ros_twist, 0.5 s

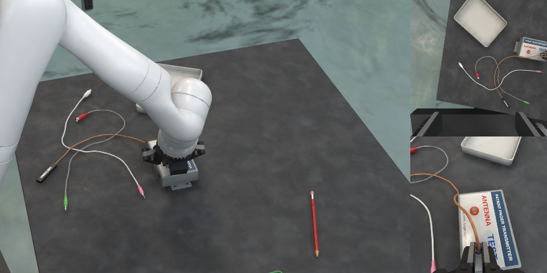R 527 -230 910, 17 48 -86, 95 -32 1, 7. L 458 39 1179, 0 0 -100, 0 -100 0, 85. Camera 37 -1129 1903, 40 63 -67, 86 -51 4

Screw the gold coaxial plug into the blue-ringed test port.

right_twist: {linear: {x: -0.002, y: 0.003, z: -0.002}, angular: {x: -0.01, y: 0.02, z: -0.29}}
right_gripper: {position: 0.005}
left_twist: {linear: {x: 0.000, y: 0.000, z: 0.000}, angular: {x: 0.00, y: 0.00, z: 0.00}}
left_gripper: {position: 0.085}
